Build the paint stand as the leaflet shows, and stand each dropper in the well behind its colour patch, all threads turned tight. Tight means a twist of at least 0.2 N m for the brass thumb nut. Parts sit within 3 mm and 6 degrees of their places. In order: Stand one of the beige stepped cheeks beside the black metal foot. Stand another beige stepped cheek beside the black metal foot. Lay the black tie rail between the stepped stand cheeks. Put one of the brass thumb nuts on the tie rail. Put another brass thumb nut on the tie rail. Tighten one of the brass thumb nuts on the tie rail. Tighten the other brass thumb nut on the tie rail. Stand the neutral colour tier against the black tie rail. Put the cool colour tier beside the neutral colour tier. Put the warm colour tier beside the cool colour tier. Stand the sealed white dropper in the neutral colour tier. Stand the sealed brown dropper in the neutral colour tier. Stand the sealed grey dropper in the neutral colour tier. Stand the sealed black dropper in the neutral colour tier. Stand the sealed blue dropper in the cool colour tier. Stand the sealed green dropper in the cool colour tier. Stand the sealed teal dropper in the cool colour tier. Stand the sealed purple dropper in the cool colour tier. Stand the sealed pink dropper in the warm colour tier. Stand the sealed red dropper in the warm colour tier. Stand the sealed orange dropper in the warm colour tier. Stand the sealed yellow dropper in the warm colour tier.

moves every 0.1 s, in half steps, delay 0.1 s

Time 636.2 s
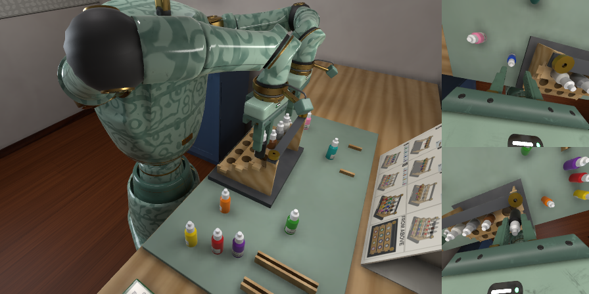C539 R531591368500600500441500419024e473524326 L560603423499600499447499415036e573548496

L501514503
L497504501
hold
hold
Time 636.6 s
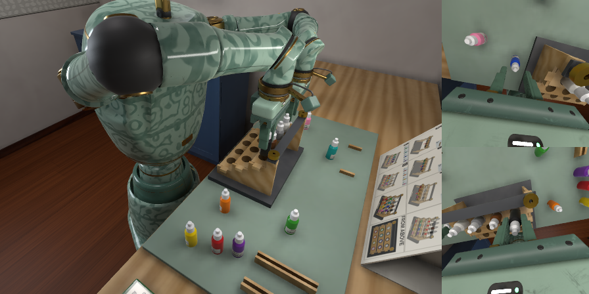C539 R533592371501600500447500415024e476526327 L561607425498600500447499415036e573552497

R499510502 L500520500500498500500
R499518502 L503544499502498501500
R499524502 L503558499
R500522500 L500554500
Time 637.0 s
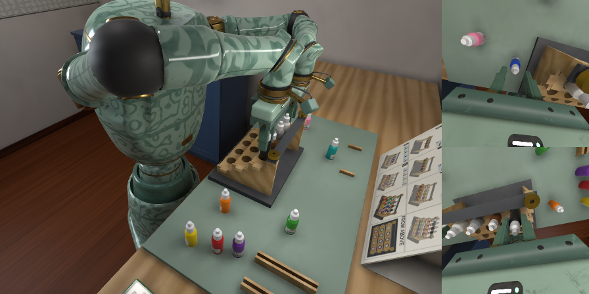C539 R533594371501600500447500415024e477527327 L561612425498600501448500415036e573554497

R497514501 L497540501
L497524501
L500512500
hold
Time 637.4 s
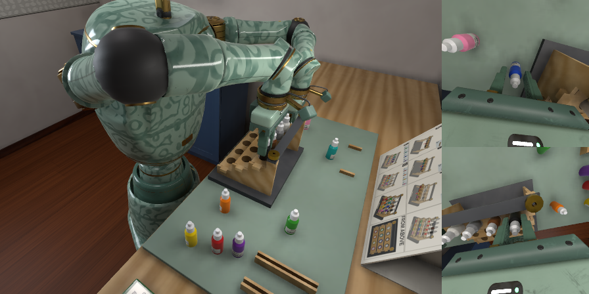C539 R533598371501600500447500415024e478528326 L561621425498600501448500415036e573559496

hold
hold
R500508500
R500514500
R500516500
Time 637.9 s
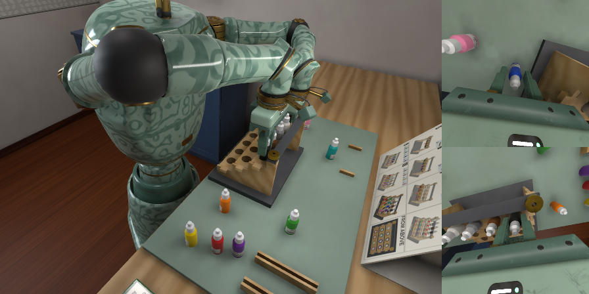C539 R533598371501600500447500415024e478529326 L561621425498600501448500415036e573560496

R500510500500500500512 L498498499500500500485
R498506499
hold
L499500502500500500494
